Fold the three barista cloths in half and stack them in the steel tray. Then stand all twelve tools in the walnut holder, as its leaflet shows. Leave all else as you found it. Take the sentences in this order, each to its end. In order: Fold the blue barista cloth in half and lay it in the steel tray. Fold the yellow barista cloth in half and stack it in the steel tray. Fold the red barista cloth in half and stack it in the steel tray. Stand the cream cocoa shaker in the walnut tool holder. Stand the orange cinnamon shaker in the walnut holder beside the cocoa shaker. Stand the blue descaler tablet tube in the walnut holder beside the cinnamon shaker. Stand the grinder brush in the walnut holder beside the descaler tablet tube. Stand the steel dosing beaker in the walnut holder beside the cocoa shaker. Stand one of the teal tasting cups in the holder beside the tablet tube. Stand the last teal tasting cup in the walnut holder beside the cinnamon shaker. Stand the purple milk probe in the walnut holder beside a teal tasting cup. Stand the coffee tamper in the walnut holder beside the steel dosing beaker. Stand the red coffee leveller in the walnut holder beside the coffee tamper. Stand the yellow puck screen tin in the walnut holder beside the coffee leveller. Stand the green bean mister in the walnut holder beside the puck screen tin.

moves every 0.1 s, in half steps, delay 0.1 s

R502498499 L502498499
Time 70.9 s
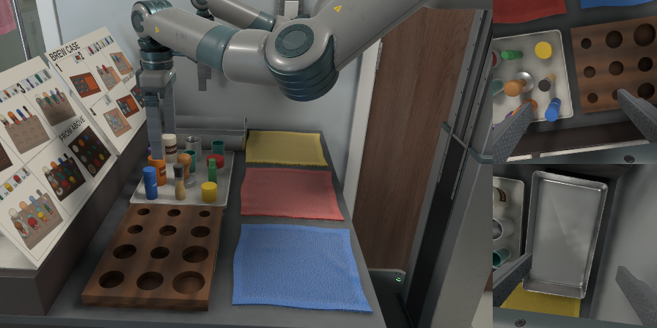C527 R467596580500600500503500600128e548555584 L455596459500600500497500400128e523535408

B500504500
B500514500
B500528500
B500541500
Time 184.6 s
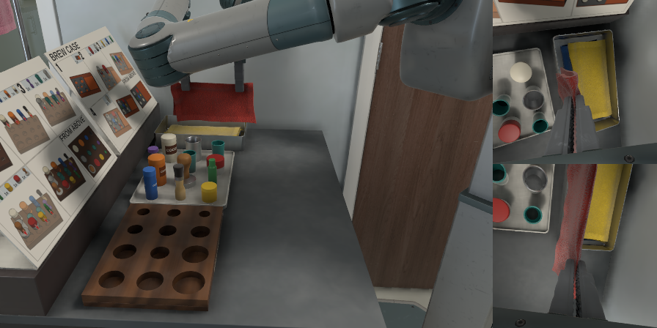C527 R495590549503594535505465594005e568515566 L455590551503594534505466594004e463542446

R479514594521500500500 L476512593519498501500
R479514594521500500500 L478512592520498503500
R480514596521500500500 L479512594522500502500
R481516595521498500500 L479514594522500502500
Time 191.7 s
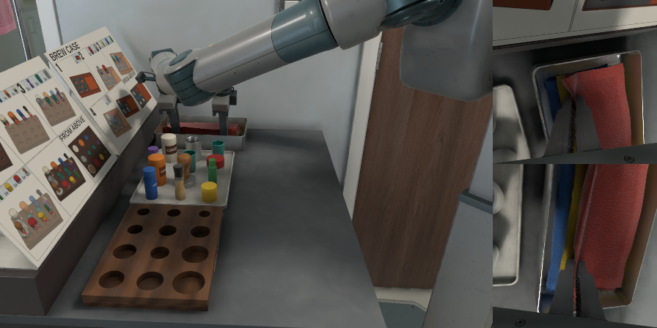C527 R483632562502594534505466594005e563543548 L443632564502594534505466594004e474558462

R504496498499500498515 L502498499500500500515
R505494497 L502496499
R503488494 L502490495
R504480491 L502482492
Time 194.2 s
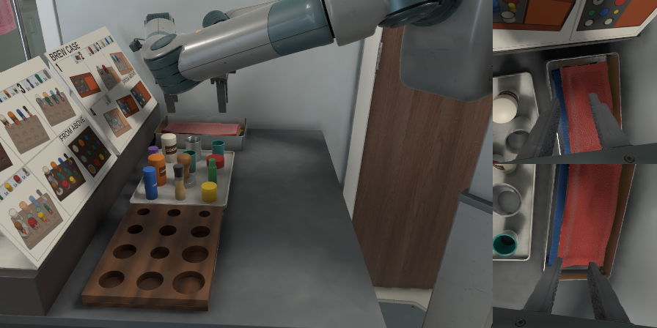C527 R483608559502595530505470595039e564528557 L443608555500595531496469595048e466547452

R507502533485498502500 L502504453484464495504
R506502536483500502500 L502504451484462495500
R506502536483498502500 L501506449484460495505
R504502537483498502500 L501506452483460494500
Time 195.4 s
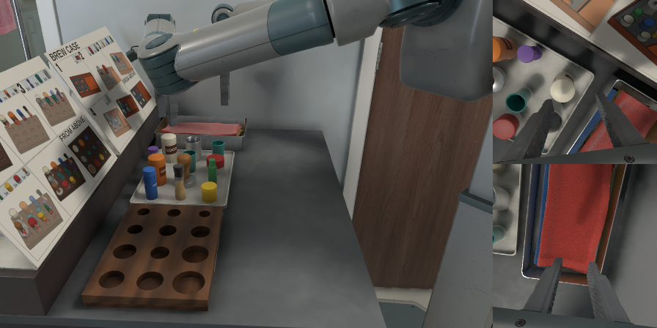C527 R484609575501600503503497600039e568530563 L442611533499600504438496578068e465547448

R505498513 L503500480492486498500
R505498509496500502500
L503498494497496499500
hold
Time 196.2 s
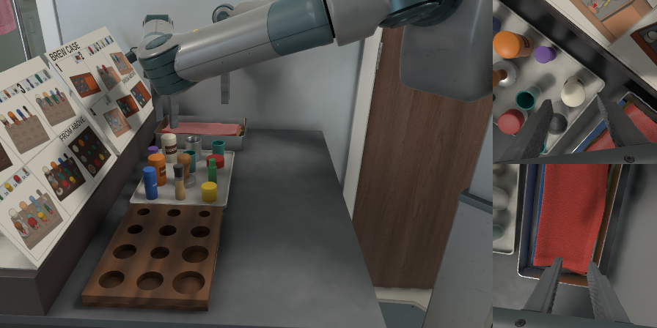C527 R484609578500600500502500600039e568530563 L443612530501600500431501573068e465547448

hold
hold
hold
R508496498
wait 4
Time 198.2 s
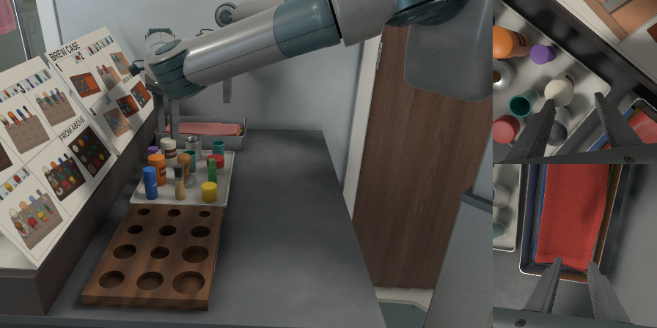C527 R485609577499600500503500600039e568530562 L443621530501600497431503572060e468551452

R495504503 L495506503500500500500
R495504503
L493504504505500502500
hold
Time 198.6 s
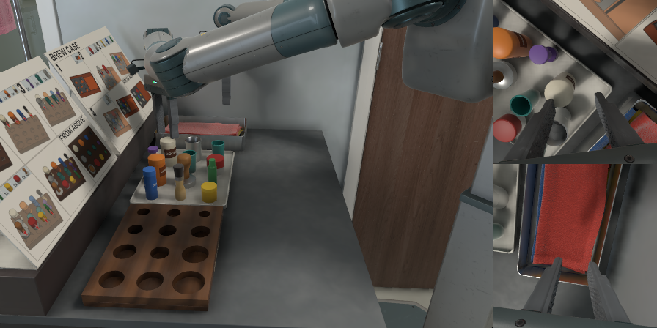C527 R484610578500600499503501600039e568531563 L442621530504600493431508572061e468550454

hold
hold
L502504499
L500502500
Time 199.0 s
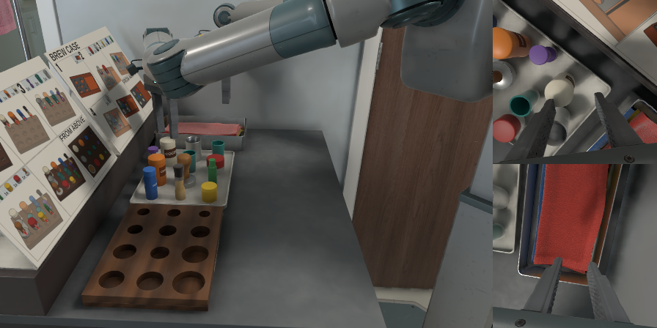C527 R484609578500600500502500600039e568530563 L443620530503600495431505572060e467551452

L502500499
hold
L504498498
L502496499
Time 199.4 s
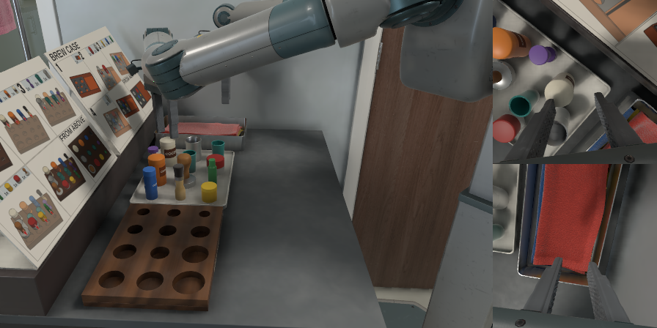C527 R484609578500600500502500600039e568530564 L443620530502600496431505572060e467551451

L502492499504500503500
L503486501504500503500
L504480500506500503500
L504476495507502505500
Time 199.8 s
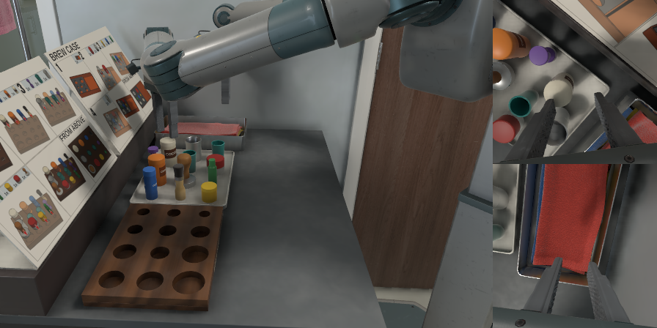C527 R484609578500600500502500600039e569530564 L443619530501600498431502572060e467551449

L504480486
L505486479
L507494476
L506496474
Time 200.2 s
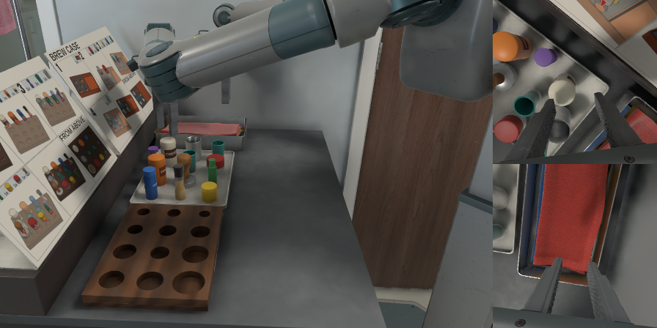C527 R484609578500600500502500600039e569530564 L443617527499600500431499573060e466550444

L507498476
L507498480500500500503
L505500484
L505500488
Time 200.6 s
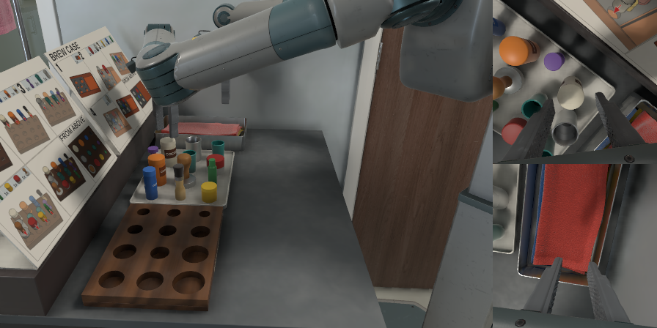C527 R484609578500600500502500600039e569530564 L443617524499600500431499573063e465550441

hold
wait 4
L502498499
L502502499
L504508498
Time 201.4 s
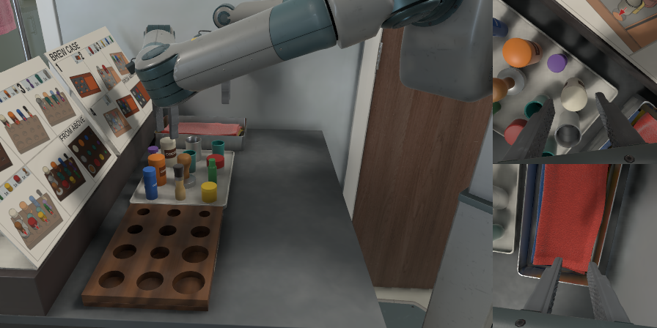C527 R484609578500600500502500600039e569530564 L444617523499600500431499573063e465551440

L504512498
L504512498
L504512498499500498500
L504512498
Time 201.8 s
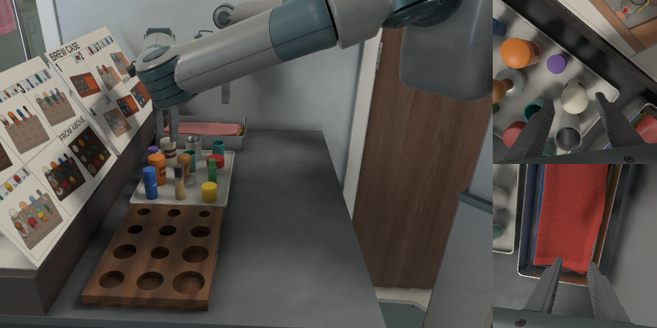C527 R484609578500600500502500600039e569530564 L444619523500600500431500573063e465552440

L504512500
L502512499
L502512499
L502512499
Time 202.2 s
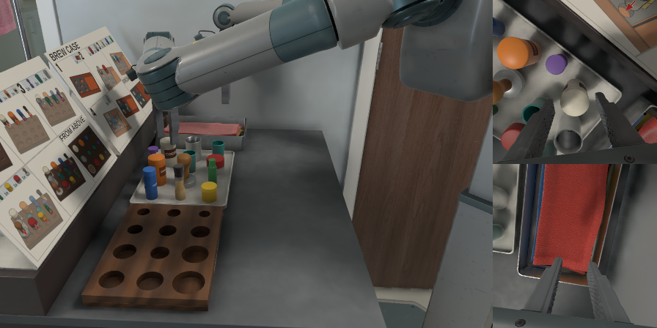C527 R484609578500600500502500600039e569530564 L444622523500600500431500573063e466553440

L504512500
L504512500
L504512498
L504512498
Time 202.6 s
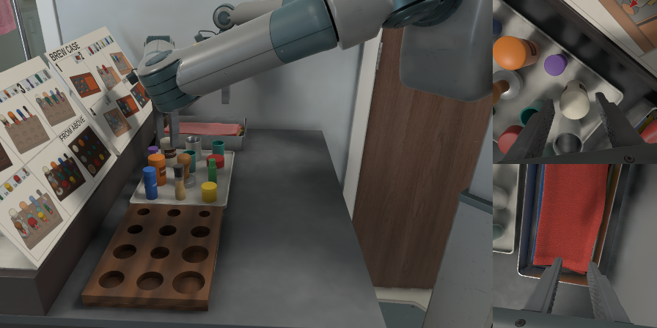C527 R484609578500600500502500600039e569530564 L444624523500600500431500573063e466554440

L502512499
L503512501
L503512501
L502512499
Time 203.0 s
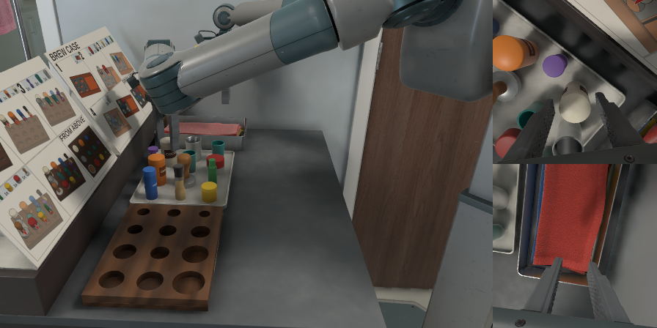C527 R484609578500600500502500600039e569530564 L444627523500600500431500573063e467555441

L502512499
L502512499
L504512500
L504512500
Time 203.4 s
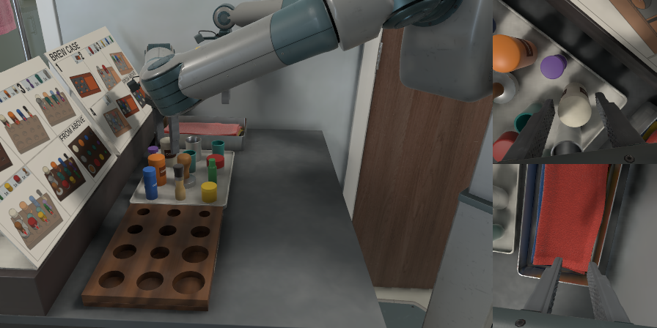C527 R484609578500600500502500600039e569530564 L444629523500600500431500573063e467556441

L504512500
L502508499
L502504499
hold
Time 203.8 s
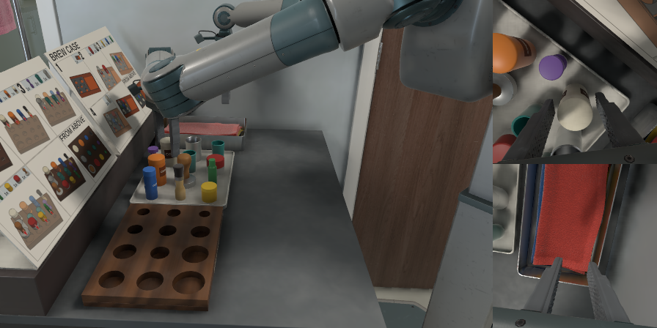C527 R484610578500600500502500600039e569530564 L444631523500600500431500573063e468556441

hold
hold
L503496501500500500495
hold
L503496501500500500495
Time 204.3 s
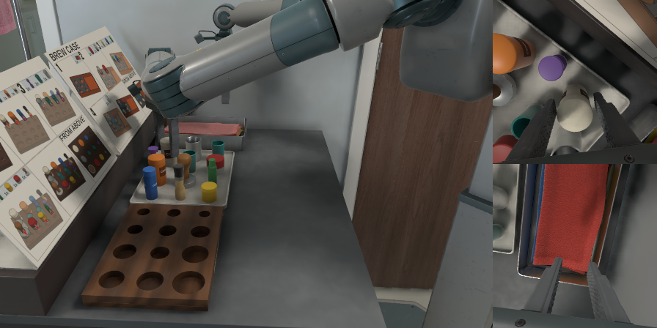C527 R484610578500600500502500600039e569530564 L444631523500600500431500573058e468557441

L504498498
L504498498501500502495
hold
L502498499500500500495
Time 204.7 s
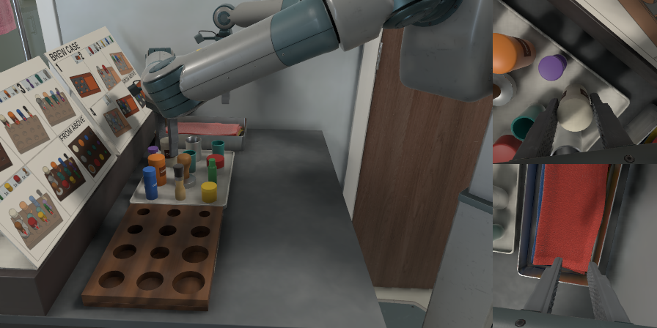C527 R484610578500600500502500600039e569530564 L444632523500600500431500573047e468557441

hold
L503496501500500500495
hold
L503496501500500500495
hold
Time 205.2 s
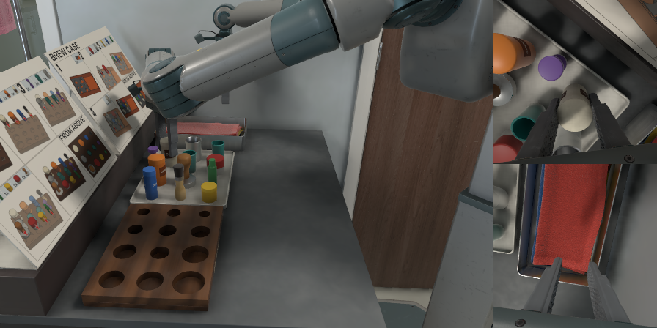C527 R484610578500600500502500600039e569530564 L444632523500600500431500573044e468557441

hold
L504480498
L504462498
L502434499501500502500
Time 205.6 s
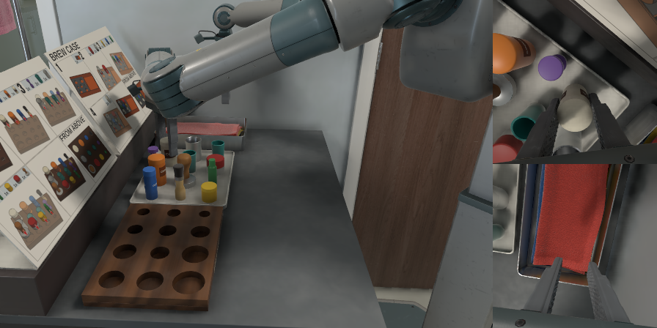C527 R484610578500600500502500600039e569530564 L444630523500600500431500573044e467556441

L504414498
L502394495
L501386486e479450491
L502398458e479452466
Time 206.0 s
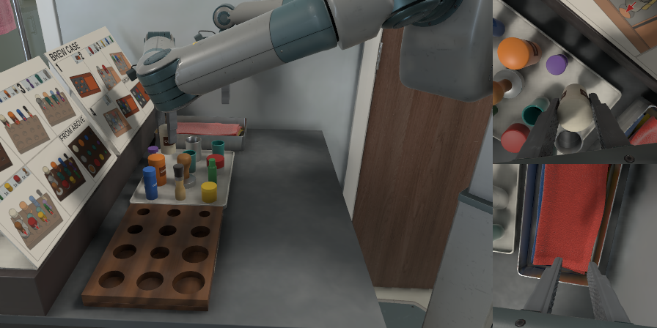C527 R484610578500600500502500600039e569530564 L444616522500600501431499573044e465550439

L500422425
L500454397
L501478381
L499490375
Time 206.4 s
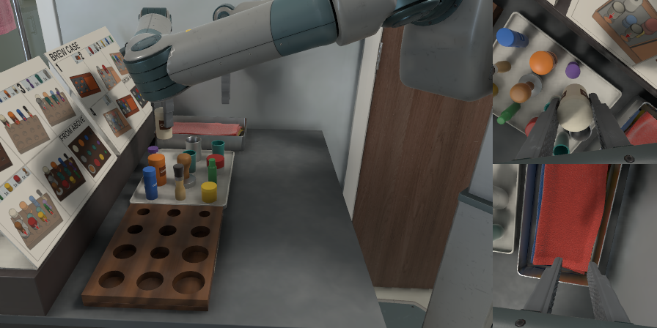C527 R484610578500600500502500600039e568530564 L443605510499600501431499573044e462544424

L499496375
L498496373
L498496376
L498496373
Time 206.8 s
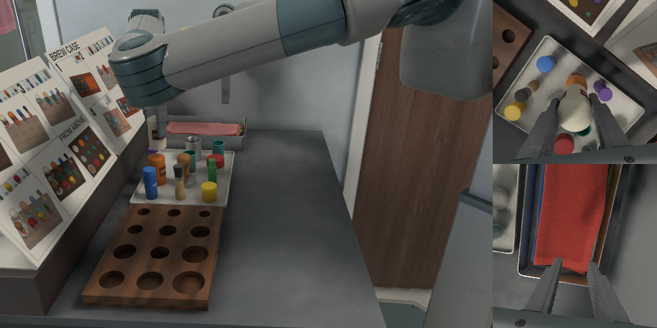C527 R484610578500600500502500600039e569530564 L443604489500600501431499573044e464539403

L499498375
L498498373
L498496373
L498496373
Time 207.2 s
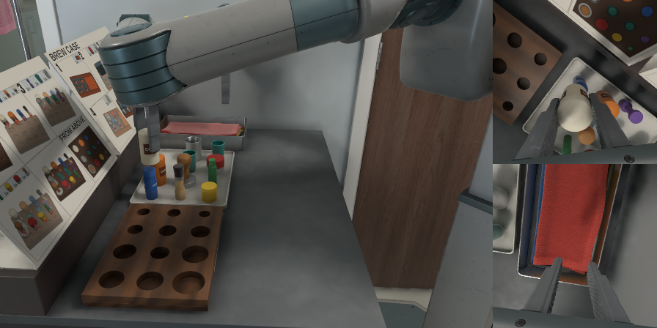C527 R484609578500600500502500600039e568530564 L442604468500600500431499573044e468530384

L499496375
L498496376
L498496376
L497496374
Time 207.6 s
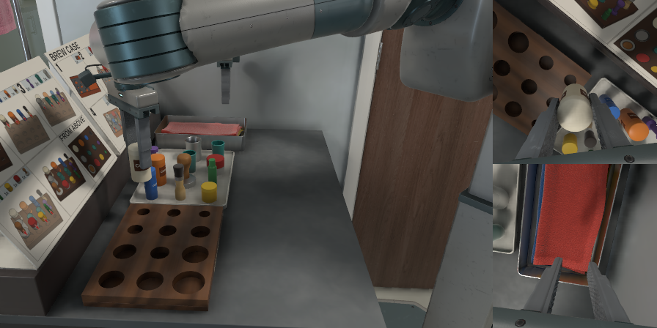C527 R484609578500600500502500600039e568530564 L441604447500600500431500573044e475516369

L498496373
L498496373
L499494375
L499494375e546426459
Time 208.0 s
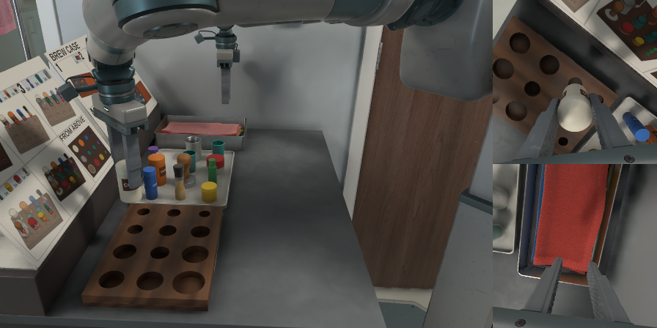C527 R484609578500600500502500600039e568530564 L441605426500600501431500573044e483499359

L498496373e544438464
L497500374
L497508378
L499532400
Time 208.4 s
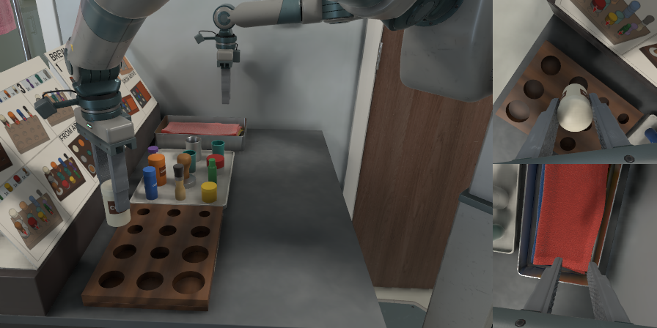C527 R484609578500600500502500600039e568530564 L440605405500600501431500573044e490489353

L500556425
L501570456
L501570481
L502558495
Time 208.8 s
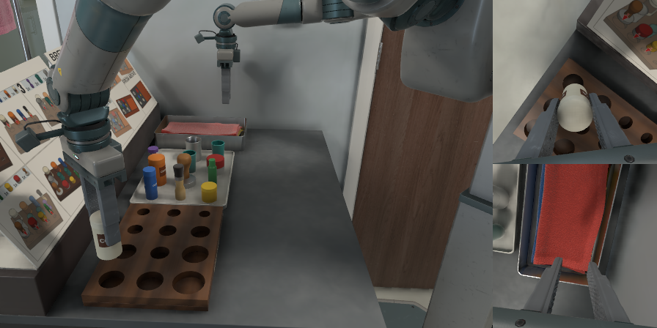C527 R484609578500600500502500600039e568530563 L440614393500600501431500573044e489490353

L504544498
L504524498
L504510500
hold
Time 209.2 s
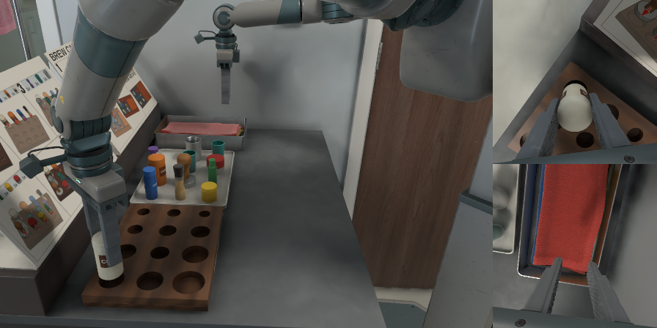C527 R484610578500600500502500600039e568530564 L440622393500600500431500573044e487494355

hold
hold
L503498501
L501504502
L500508500
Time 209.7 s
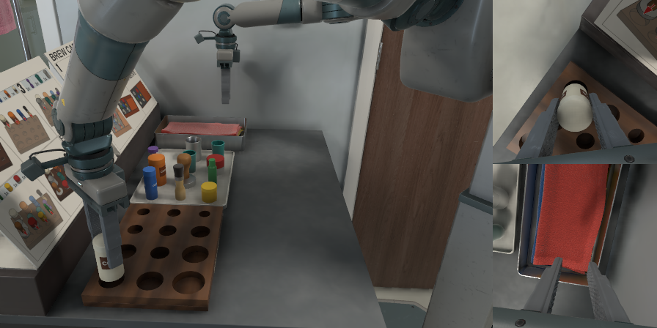C527 R484609578500600500502500600039e568530564 L440622393500600500431500573044e487494355

L500510500
L500510500
L503508501
L503508501
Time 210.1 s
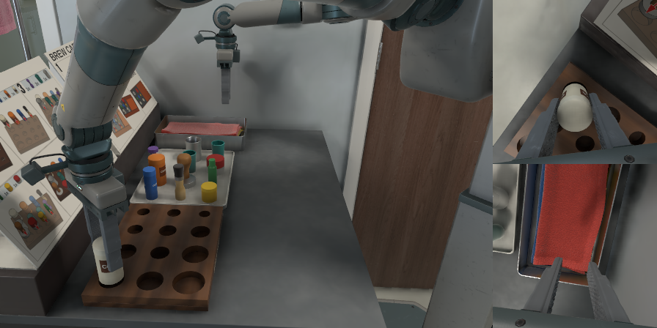C527 R484610578500600500502500600039e568530564 L439624393500600500431500573044e486496355

L503508501
L503508501
L502508499
L502508499
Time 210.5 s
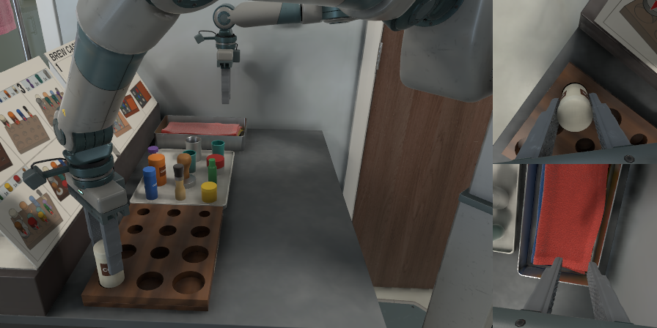C527 R484609578500600500502500600039e568530564 L439626393500600500431500573044e486497356

L502508499
L504508500
L504508500
L504510500
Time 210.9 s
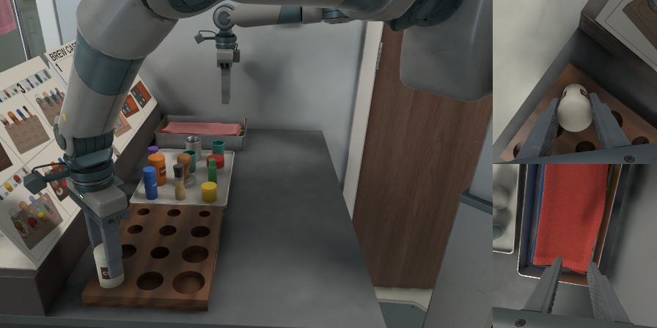C527 R484609578500600500502500600039e568530564 L439628393500600500431500573044e485498356

L503510501
L503510501
L503496501
hold
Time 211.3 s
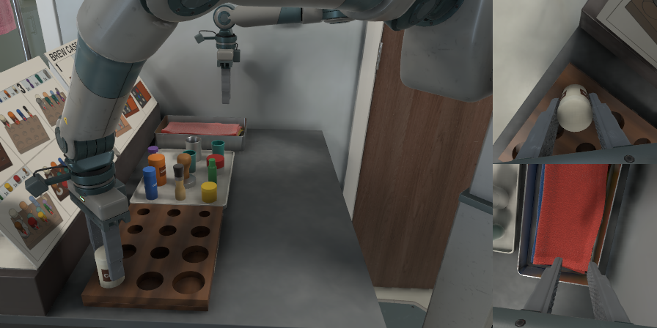C527 R484609578500600500502500600039e568530563 L439629393500600500431500573044e485499357

hold
hold
hold
hold
L502498499500500500516
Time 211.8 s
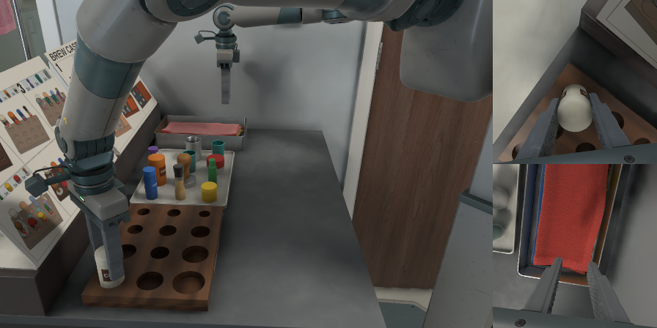C527 R484610578500600500502500600039e568530564 L439629393500600500431500573044e485499356

hold
hold
hold
hold
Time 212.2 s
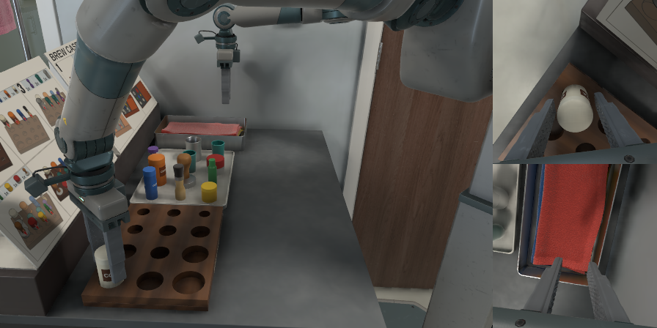C527 R484609578500600500502500600039e568530564 L439629393500600500431500573060e485499357

hold
L504480500
L504460500
L503432501
L503414505
L502416533
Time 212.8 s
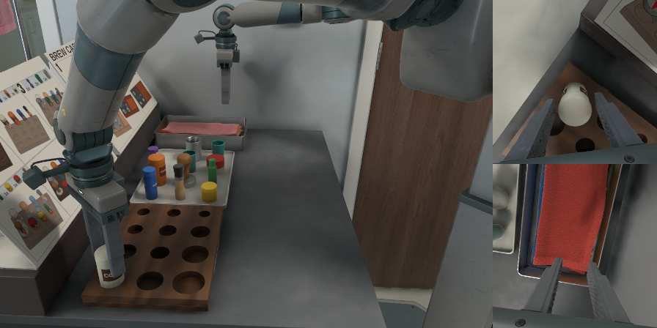C527 R484610578500600500502500600039e568530564 L439622393500600500431500573060e487493355

L505430568500498500500
L505458600
L506480618
L504496628500500500500
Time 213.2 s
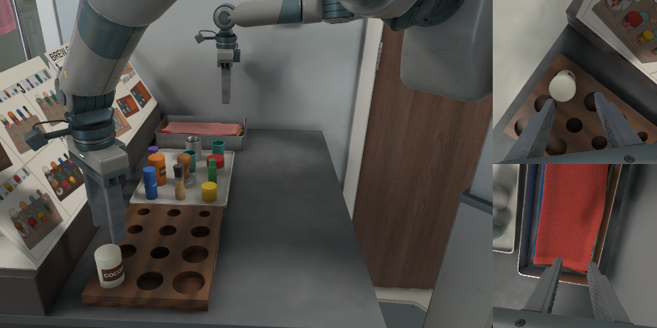C527 R484609578500600500502500600039e568530563 L439612405500600500431500572060e486494356

L505500630
L505500630
L507500629
L505500630
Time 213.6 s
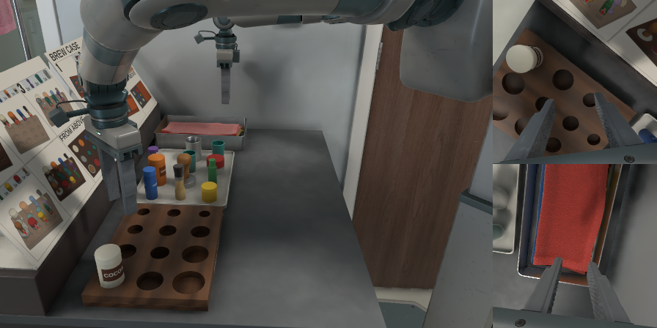C527 R484610578500600500502500600039e568530564 L440612426500600500431500572060e479508362

L505500630
L505500630
L505500630
L506500631e460586597
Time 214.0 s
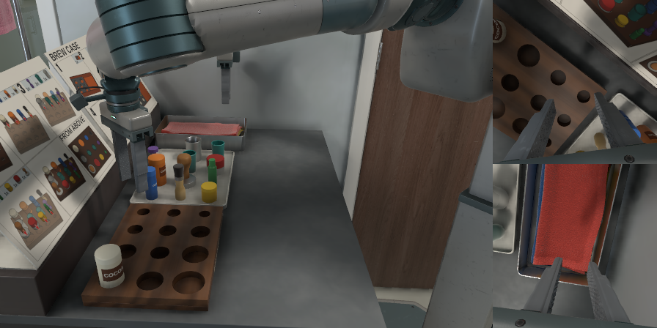C527 R484610578500600500502500600039e568530564 L440613448500600500431500572060e472523374

L506500631
L505500630
L507500629
L505498625
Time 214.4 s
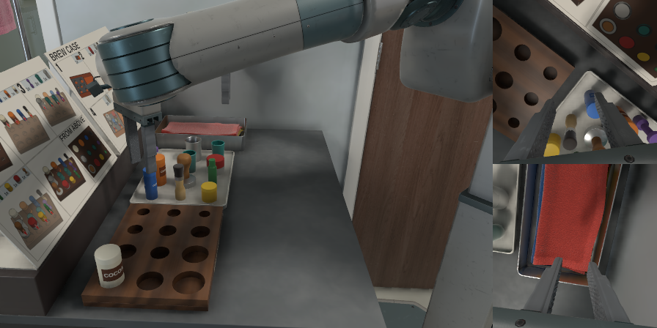C527 R484610578500600500502500600039e569530564 L440613469500600500431500572060e466536391

L505498616
L506502602
L505506584
L504512557
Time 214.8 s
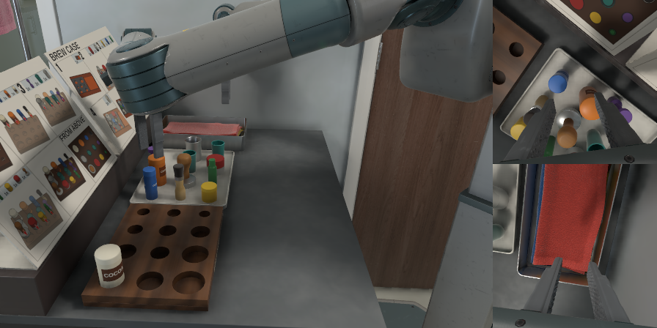C527 R484610578500600500502500600039e569530564 L441614488500600500431500572060e464543408

L504518532
L503516514
hold
hold
